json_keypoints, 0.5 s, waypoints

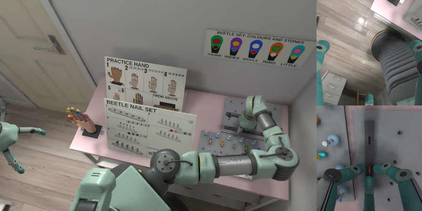R -4 -677 37, 0 0 -100, 5 -100 0, 17, tips 0 -17 147, 15 9 147, -14 8 147. L 441 99 398, 0 0 -100, 0 -100 0, 142, tips 0 82 147, 71 -41 147, -71 -41 147. Base. Camera -131 -108 1149, 41 -28 -87, -68 -73 -8
{"right": {"points": [-4.7, -676.6, 157.1, -5.3, -658.0, 37.0, -3.5, -695.4, 37.1], "thumb": [0.0, -16.6, 146.9], "index": [14.6, 8.6, 147.1], "middle": [-14.5, 8.3, 146.9]}, "left": {"points": [441.4, 98.5, 517.5, 441.2, 17.7, 397.4, 441.1, 179.8, 397.6], "thumb": [0.0, 82.0, 146.6], "index": [71.1, -41.1, 146.5], "middle": [-71.1, -41.0, 146.5]}, "base": [0.0, 0.0, 0.000]}

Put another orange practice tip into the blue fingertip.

{"right": {"points": [-4.6, -676.6, 157.1, -4.8, -666.6, 37.1, -3.8, -686.6, 37.1], "thumb": [0.0, -5.9, 146.0], "index": [5.0, 3.0, 146.3], "middle": [-6.2, 3.4, 146.2]}, "left": {"points": [441.2, 98.5, 517.6, 441.1, 17.7, 397.4, 441.0, 179.8, 397.7]}, "base": [-0.1, 0.0, 0.000]}
